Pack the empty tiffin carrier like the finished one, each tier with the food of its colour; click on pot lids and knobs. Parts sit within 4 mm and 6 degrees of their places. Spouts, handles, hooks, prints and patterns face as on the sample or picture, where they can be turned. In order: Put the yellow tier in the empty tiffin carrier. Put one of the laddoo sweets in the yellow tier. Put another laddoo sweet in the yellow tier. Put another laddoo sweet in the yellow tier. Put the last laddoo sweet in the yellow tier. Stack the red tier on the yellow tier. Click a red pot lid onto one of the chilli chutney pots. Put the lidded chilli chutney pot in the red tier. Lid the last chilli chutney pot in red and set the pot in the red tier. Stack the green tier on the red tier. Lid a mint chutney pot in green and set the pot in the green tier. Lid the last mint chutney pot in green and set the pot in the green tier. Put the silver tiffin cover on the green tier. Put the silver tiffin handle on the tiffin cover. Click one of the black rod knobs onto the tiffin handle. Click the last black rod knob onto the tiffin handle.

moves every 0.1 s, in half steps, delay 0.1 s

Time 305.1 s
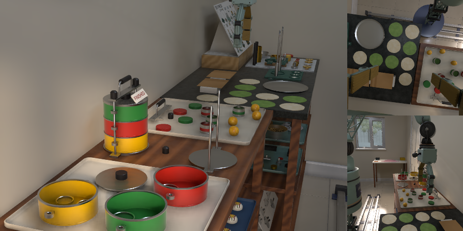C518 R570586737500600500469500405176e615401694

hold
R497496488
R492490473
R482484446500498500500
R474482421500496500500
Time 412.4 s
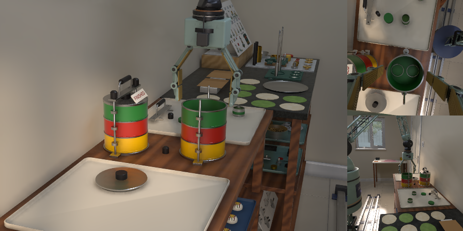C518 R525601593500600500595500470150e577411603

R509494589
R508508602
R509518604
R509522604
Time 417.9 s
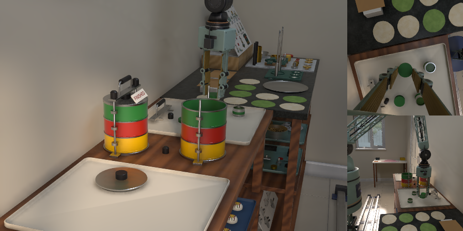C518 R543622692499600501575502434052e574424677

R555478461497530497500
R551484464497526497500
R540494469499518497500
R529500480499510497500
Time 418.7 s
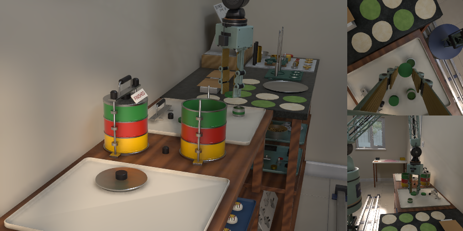C518 R555619682500600500560500420052e577419672

hold
hold
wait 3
R514512498
R528524495
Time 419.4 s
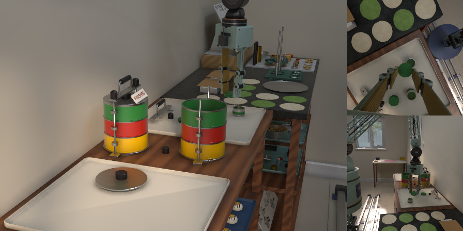C518 R556620682500600500560500420052e577419673

R534538493
R532542492
R522540494
R510532498
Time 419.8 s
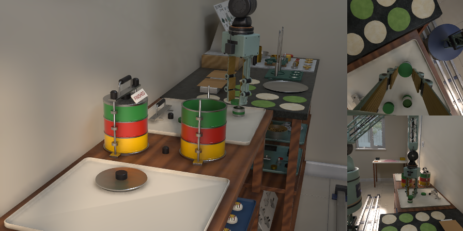C518 R562627681500600500560500420052e574424675

R502524501
R500522500
R500520500
R500516500
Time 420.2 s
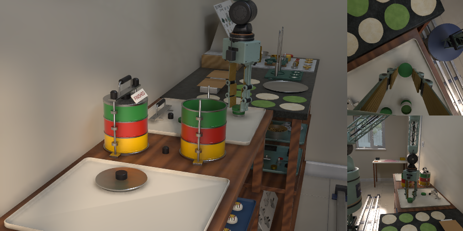C518 R562632681500600500560500420052e570429677

R500516500
hold
hold
hold
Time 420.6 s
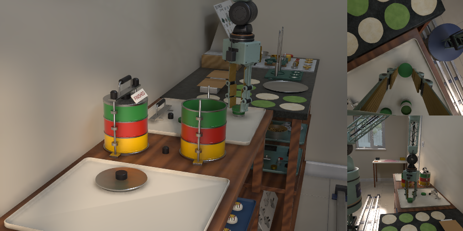C518 R562632681500600500560500420052e569430678

R499498497
R497480492500502500500
R492456473500504500500
R486438452500510500500
R481434428500518500500
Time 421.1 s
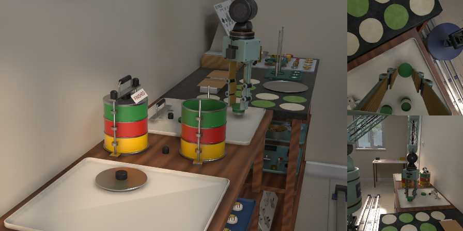C518 R562628679500600500559500419052e572426674

R478434416500524500500
R472432409498528499500
R471436406499528497500
R469440403499528497500
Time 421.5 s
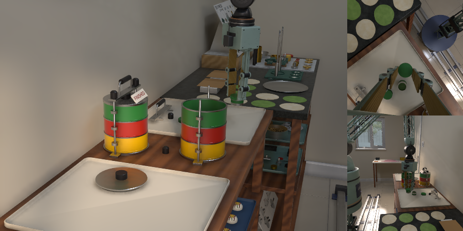C518 R557613660499600501542501409052e578411651

R468444400498528499500
R469448401496530500500
R468454399496530500500
R467456396496528500500
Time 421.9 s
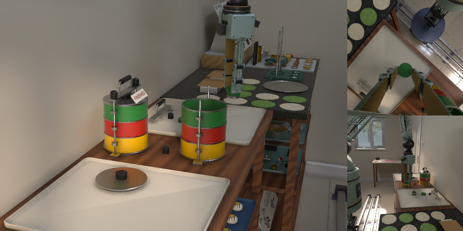C518 R551603642500600502525502403052e583404637

R464460394496528500500
R464464394496530500500
R462468393496530500500
R463472392496528500500
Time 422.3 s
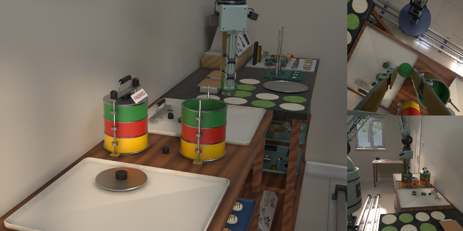C518 R543593618500600502501502400052e588399617

R460478393495528502500
R458488396497524503500
R461496404497518501500
R471506426496510500500
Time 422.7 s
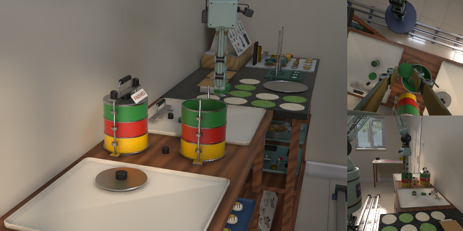C518 R535589596500600502482502402052e588401603

R480512452
R488510477495502502500
hold
hold
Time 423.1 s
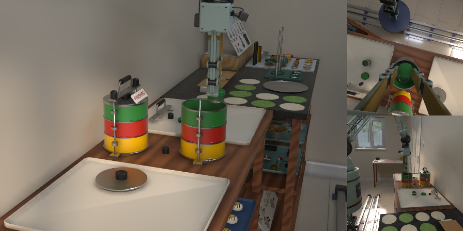C518 R531591587500600501479501402052e586403600

hold
hold
hold
hold
R501518498
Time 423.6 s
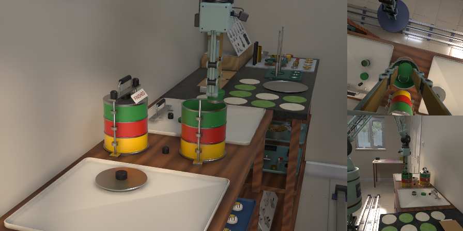C518 R531591588500600500479500402052e586403600

R503536499
R500550500
R500548500
R500540500
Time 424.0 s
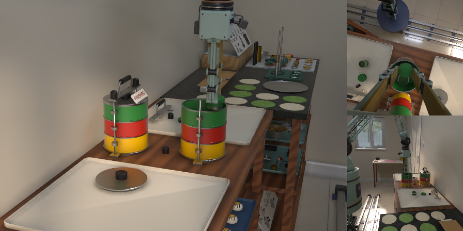C518 R531598587500600500479500402052e580408598

R500530500
R500522500
R500516500
R500510500
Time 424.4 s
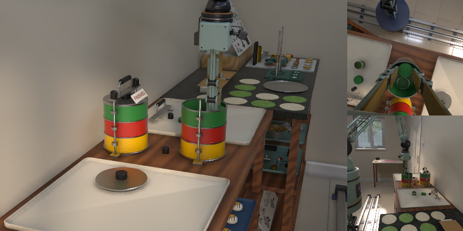C518 R531604587500600500479500402052e577411598

hold
hold
R500500500500500500510
R500500500500500500507
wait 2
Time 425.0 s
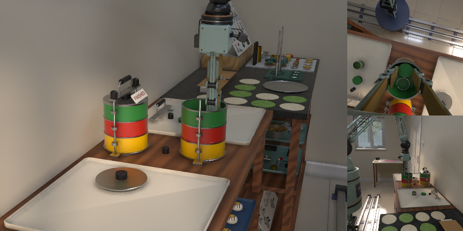C518 R531605587500600500479500402052e576412598

hold
hold
hold
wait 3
R500482500
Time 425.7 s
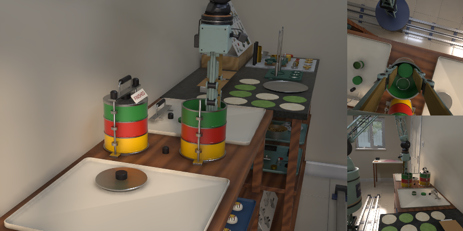C518 R531605587500600500479500402059e576412598

R499462502
R499436506
R494426515
R489432535
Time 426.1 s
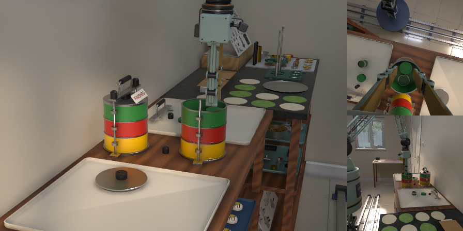C518 R531596588500600500479500402059e581407599

R482450555
R474476578
R469494596
R467516604
